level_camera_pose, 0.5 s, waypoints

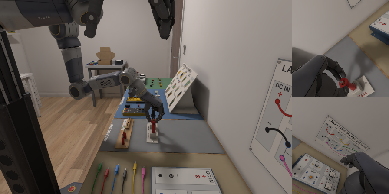R -30 -8 257, 0 100 0, 99 0 -12, 96, tips 15 -12 123, 21 106 124, 4 106 125, -13 107 122, -28 104 102. L 38 374 634, 2 100 0, -100 2 4, 20, tips 16 -26 125, 24 -61 125, 6 -62 126, -10 -41 60, -22 -40 55. Base. Camera 482, 0 38 93, 100 0 0
R492498314500600500599500488096t500500500i500500500m500500500r500500500l500500500 L509594408502600500400502504020t500500500i500500500m500500500r500500500l500500500 B500500500

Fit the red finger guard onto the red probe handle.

L509596408501600500400501504006t500494499i500502500m500504499
